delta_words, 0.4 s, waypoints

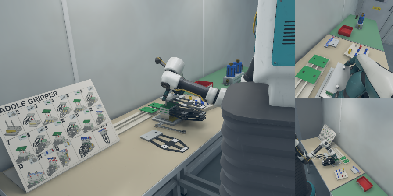R 85 421 1220, -37 90 25, 65 6 76, 58, tips 16 -2 125, 15 98 126, 7 45 63, -10 43 56, -22 41 51. Base. Camera 1394, -2 33 94, 100 7 0

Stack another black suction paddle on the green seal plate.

R left 1 down 29 tipright 4 close 15t500531499i501472502m500500500r500500500l501500501 B500500500
